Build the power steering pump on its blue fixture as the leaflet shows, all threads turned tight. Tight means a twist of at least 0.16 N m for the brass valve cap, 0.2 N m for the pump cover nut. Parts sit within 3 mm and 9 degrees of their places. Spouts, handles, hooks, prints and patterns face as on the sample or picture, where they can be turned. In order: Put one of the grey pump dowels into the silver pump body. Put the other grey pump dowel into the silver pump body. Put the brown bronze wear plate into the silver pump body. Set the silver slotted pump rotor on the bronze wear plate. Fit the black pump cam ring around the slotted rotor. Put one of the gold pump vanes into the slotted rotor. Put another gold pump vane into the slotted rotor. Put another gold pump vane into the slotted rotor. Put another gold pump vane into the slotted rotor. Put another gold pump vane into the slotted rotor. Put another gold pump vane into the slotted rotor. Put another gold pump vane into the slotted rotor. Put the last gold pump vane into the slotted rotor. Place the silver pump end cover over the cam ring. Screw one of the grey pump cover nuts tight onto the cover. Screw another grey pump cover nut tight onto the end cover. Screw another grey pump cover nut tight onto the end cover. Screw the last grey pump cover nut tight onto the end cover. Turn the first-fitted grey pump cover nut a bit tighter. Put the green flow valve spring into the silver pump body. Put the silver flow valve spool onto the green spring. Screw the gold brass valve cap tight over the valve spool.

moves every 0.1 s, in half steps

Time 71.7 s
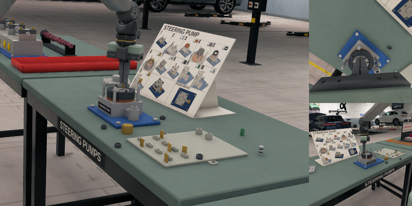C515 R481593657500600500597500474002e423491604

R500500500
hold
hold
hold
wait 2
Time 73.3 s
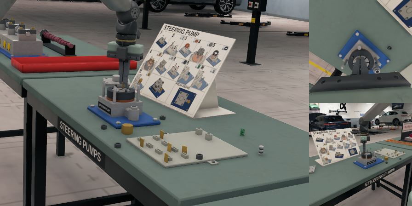C515 R481594657500600500597500475002e423491603

R500512500
R500500500
hold
hold
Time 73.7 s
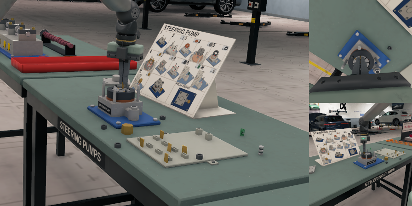C515 R481594657500600500597500475002e423491603

hold
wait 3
R500502500
R500504500
R500506500
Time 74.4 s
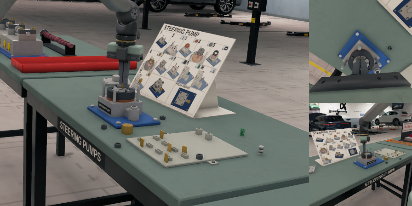C515 R481594657500600500597500475002e423491603

R500506500
R500506500
R500506500
R500508500
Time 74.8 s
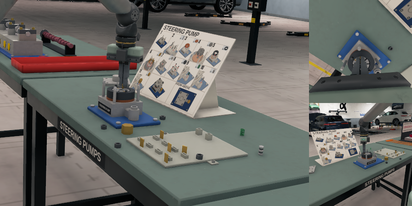C515 R481595657500600500597500475002e424491604

R500508500
R500506500
R500504500
R500506500
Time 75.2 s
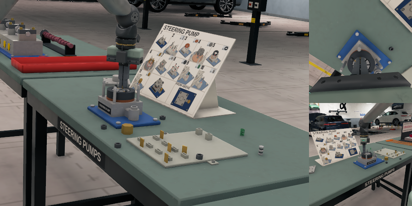C515 R481597657500600500597500475002e424492604

R500506500
R500506500
R500506500
R500508500
hold
R500506500
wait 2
R501506502
R502506499
hold
R501506497
hold
R499504498
R497506499
